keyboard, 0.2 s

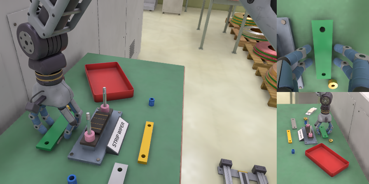R -194 415 447, -1 100 0, -98 -1 19, 50, tips 19 -33 147, 18 33 146, -18 33 146, -18 -33 146. Base. Camera 433, 3 54 84, 100 -6 0

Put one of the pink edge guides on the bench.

> r27
